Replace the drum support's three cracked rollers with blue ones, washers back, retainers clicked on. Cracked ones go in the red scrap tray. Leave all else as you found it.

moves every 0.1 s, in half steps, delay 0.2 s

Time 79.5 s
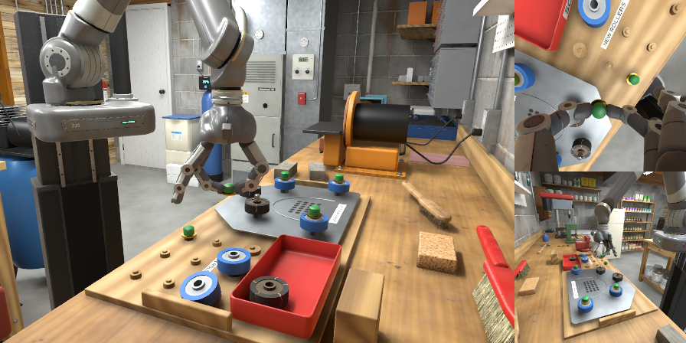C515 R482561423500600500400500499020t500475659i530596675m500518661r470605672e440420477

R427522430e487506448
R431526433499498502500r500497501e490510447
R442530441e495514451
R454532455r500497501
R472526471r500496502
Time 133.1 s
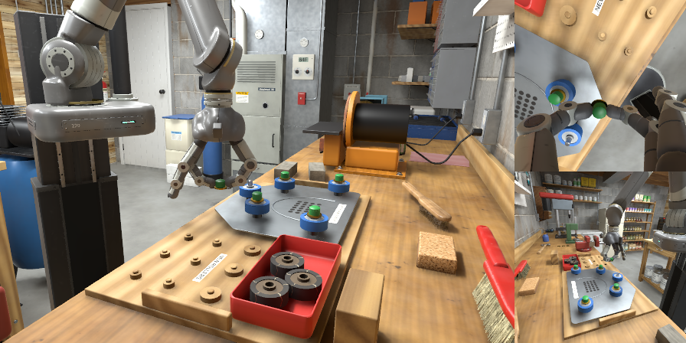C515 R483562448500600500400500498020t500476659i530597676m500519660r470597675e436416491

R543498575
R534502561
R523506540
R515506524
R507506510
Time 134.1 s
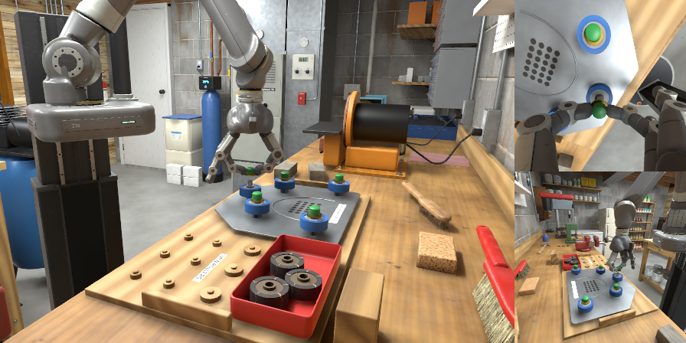C515 R496562470500600500400500498020t500476659i530597676m500519660r470596676e440418501

R500502500500502500500
R500510500
R500520500
R498522499
R498518499
R500516500
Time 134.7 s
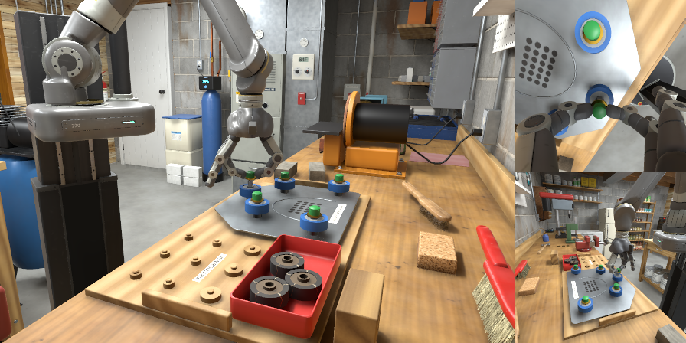C515 R496566470500600500400500499020t500476659i530597676m500519660r470596676e442420501

R500516500
R500510500
hold
hold
R500498500500498500500t500508496m500487494r500499500
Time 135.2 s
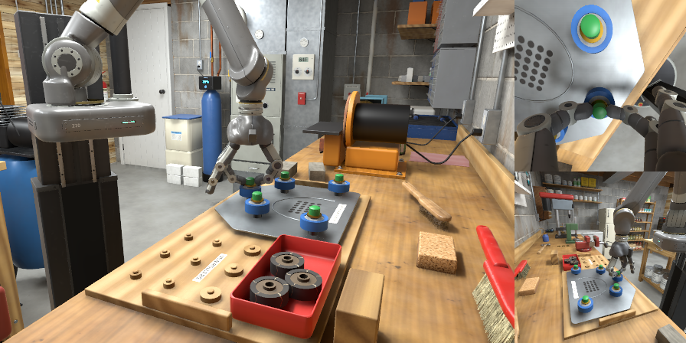C515 R496569470500600500400500499020t500476659i530597676m500519660r470596676e444422501

R500498500500496500500t500503499m500496498
R500498500500496500500t500499500m500501500r500501500
Rt500498500m500502500r500501500
R500500500t500496500m500504500
R500498500t500495500m500505500
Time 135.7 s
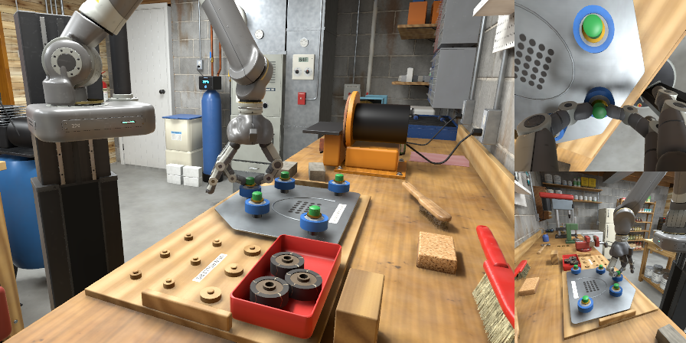C515 R496569470500600500400500496021t500476659i530597676m500520660r470597676e444422500

R498486499t500497500i500511494m500505500r500511494
R498476499t500507499i500528481m500495499r500528481
R497474500500502500500m500495500
R499478502500504500500
R500486500t500504500m500495500
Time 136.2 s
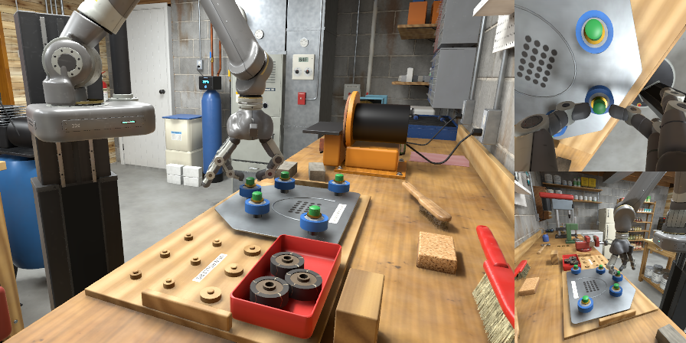C515 R496565470500600500400500497021t500476658i530619662m500520660r470618663e441420501

Rt500502500m500495500
Rt500502500m500495500
R500502500t500503500m500495500
R500504500t500504500m500495500
R500506500t500504500m500495500
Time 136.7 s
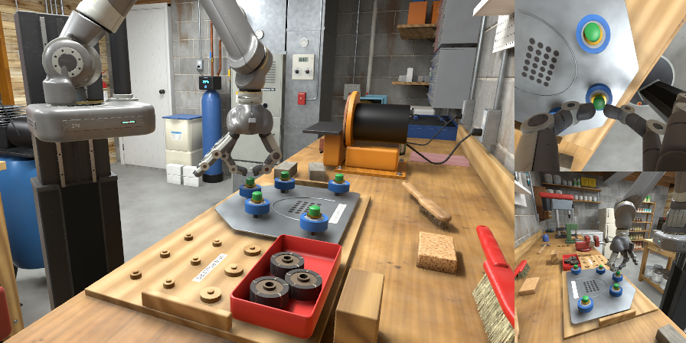C515 R496563470500600500400500498010t500481658i530625657m500514660r470624657e440419501

R500510500t500505500m500495500
R500514500t500505500m500496500
R500518500t500505500m500497500
R498524499
R497530500t500503501
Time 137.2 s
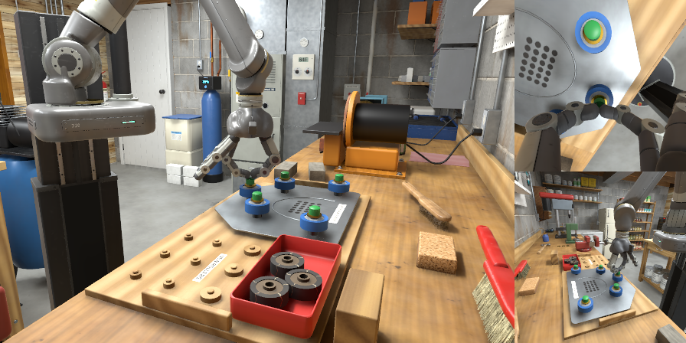C515 R496565470500600500400500498000t500487657i530625657m500508659r470624657e442420501

R497536500
R497536500
R494536501
Rm500501503
Rm500503503
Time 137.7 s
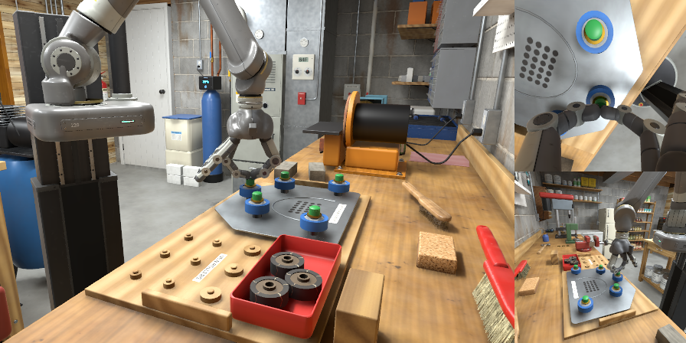C515 R497566470501600500400501498000t500489655i530625657m500510657r470624657e442420501

R494532501t500499501i500499500m500499501
R493516500t500506498i500497503m500487495r500495504
R493498500t500508496i500495504m500482492r500494505
R494488501t500502498i500497502m500492496r500496503
R494476501500502500500t500490502i500499500m500509502r500502499
R498466499t500481503i500505496m500520504r500505496
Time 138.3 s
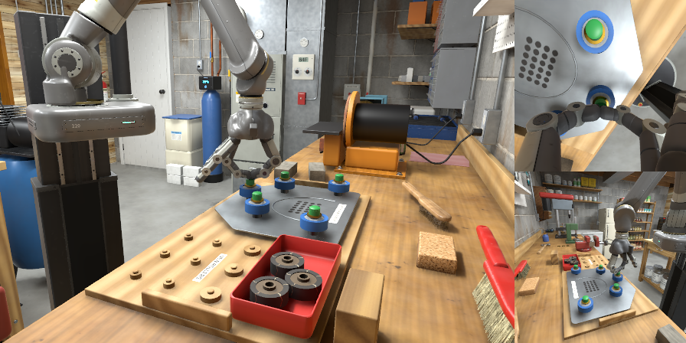C515 R496566470500600500400500498000t500489655i530621660m500507656r470620661e441420501

R501460498t500494503i500510491m500509504r500505496
R506450499t500491502i500509492m500511503
R507442498t500488501i500505496m500513501
R515430494t500482506i500504496m500522510
R523422490t500477516i500502498m500526518
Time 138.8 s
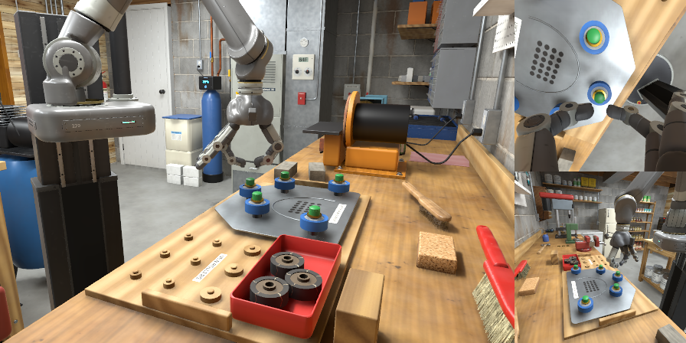C515 R497554470500600500400500499021t500477658i530622659m500521660r470625657e433414502

R524432488t500472517m500522514
R522448491t500470512m500525508
R516466495t500470505m500528502
R511480496t500473502m500531501
R507490498t500471500m500528500
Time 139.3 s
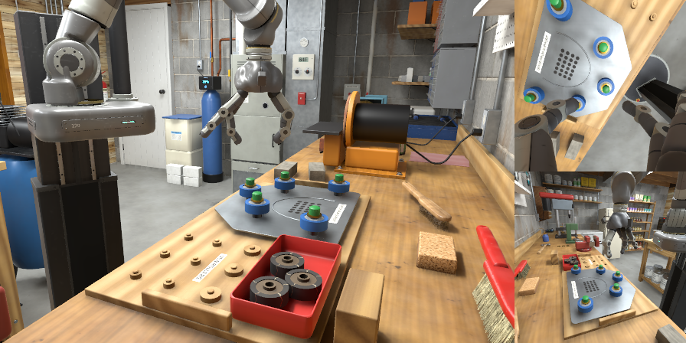C515 R502536468500600500400500499092t500442675i530625656m500557677r470625657e428411501

R504496498m500518500
R503500500
Rt500495499
hold
hold
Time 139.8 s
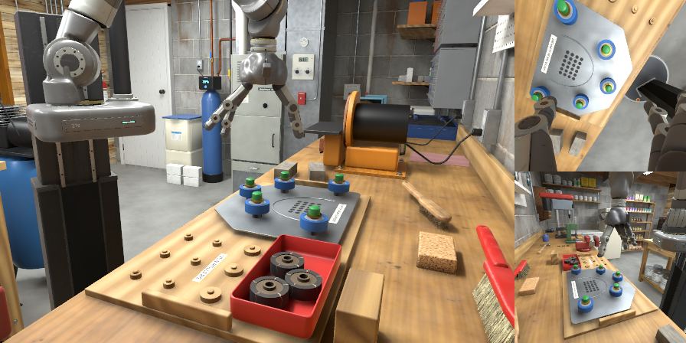C515 R504534467500600500400500499152t500409676i530625657m500591678r470625657e428411501

Rt500499500
hold
hold
hold
hold
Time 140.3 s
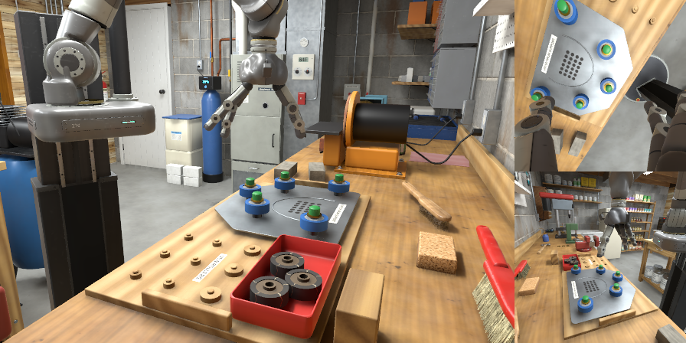C515 R504534467500600500400500499152t500407676i530625657m500590678r470625657e428411501

hold
hold
hold
hold
hold
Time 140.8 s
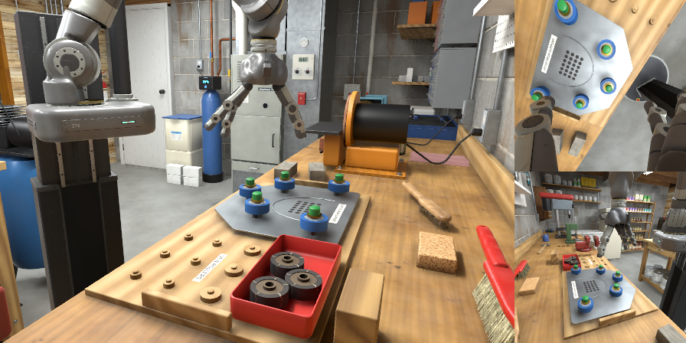C515 R504534467500600500400500499152t500407676i530625657m500590678r470625657e428411501

done
